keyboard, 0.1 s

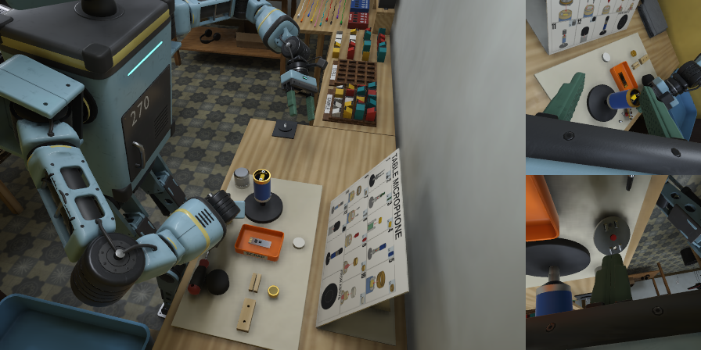R -122 812 659, -6 78 62, -100 -5 -2, 0. L 108 612 862, 7 55 -83, -76 -52 -40, 66. Base. Camera 889, -1 71 70, 100 2 0

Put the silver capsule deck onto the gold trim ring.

R> a2 f1 e3 z40
